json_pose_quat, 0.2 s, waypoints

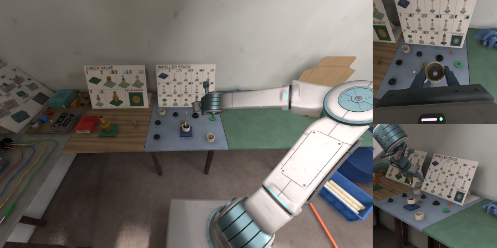R 588 86 1019, 69 16 -70, 23 -97 1, 47. Camera 3 151 1525, 67 1 -74, 1 -100 0
{"arm": {"position": [0.588, 0.086, 1.019], "rotation": [0.041, -0.916, -0.111, -0.384], "gripper": 0.047}}

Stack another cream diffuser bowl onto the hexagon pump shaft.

{"arm": {"position": [0.589, 0.089, 1.019], "gripper": 0.037}}
